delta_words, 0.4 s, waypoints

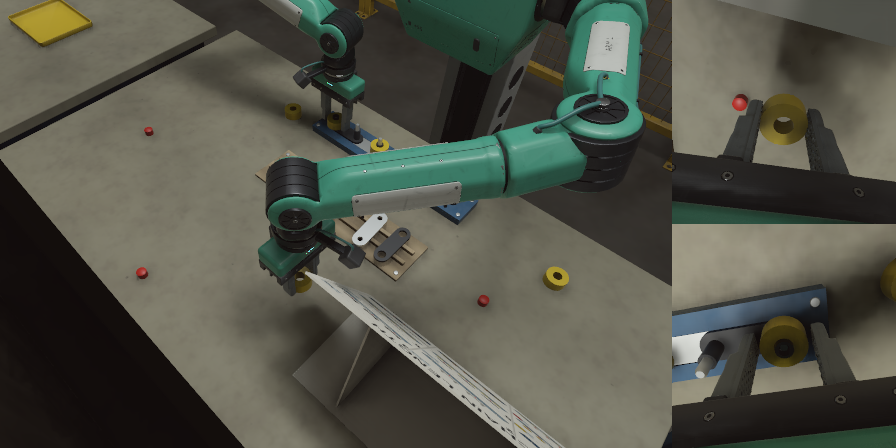R 15 704 828, -1 100 0, -74 -1 68, 47. L -43 656 386, 0 100 1, -69 0 -73, 38. Base. Camera 742, 2 80 60, 100 -2 0

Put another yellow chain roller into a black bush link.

R up 5 near 1 open 1 L right 75 up 21 away 81 cw 26 close 10 B500500500
